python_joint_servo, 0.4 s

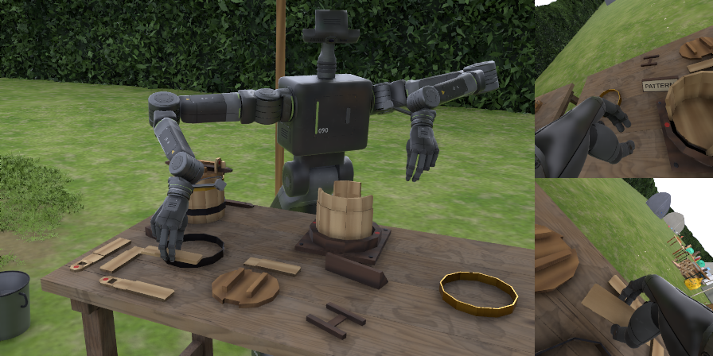R joints 79 97 -96 102 47 -45 60, 387 -615 68, 2 -10 -99, 83 -55 8, 38, tips 15 19 124, 24 72 125, 7 72 125, -10 42 56, -22 41 51. L joints 115 40 -105 120 75 -56 67, 433 54 213, -8 -12 -99, -92 40 3, 21, tips 15 -29 125, 24 -65 125, 6 -65 126, -10 -40 66, -21 -39 60. Torso joints 279. Base. Camera 1555 -808 638, -89 34 -31, 36 93 0
right.servo_j([1.376, 1.699, -1.678, 1.772, 0.828, -0.778, 1.040])
right.gripper.move(0.038)
right.move_thumb(0.015, 0.019, 0.124)
right.move_index(0.024, 0.072, 0.125)
right.move_middle(0.007, 0.072, 0.125)
right.move_ring(-0.010, 0.042, 0.056)
right.move_little(-0.022, 0.041, 0.051)
left.servo_j([1.999, 0.707, -1.840, 2.101, 1.310, -0.977, 1.162])
left.gripper.move(0.021)
left.move_thumb(0.015, -0.029, 0.125)
left.move_index(0.024, -0.065, 0.125)
left.move_middle(0.006, -0.065, 0.126)
left.move_ring(-0.010, -0.040, 0.066)
left.move_little(-0.021, -0.039, 0.060)
torso.move(0.279)
base.move(0.000, 0.000, 0.000)

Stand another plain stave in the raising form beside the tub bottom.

right.servo_j([1.414, 1.694, -1.653, 1.949, 0.695, -0.814, 0.918])
right.gripper.move(0.023)
right.move_thumb(0.016, 0.029, 0.122)
right.move_index(0.023, 0.067, 0.124)
right.move_middle(0.007, 0.068, 0.123)
right.move_ring(-0.011, 0.042, 0.056)
right.move_little(-0.021, 0.041, 0.052)
left.servo_j([1.986, 0.634, -1.797, 1.895, 1.509, -1.002, 1.055])
left.move_little(-0.021, -0.039, 0.059)
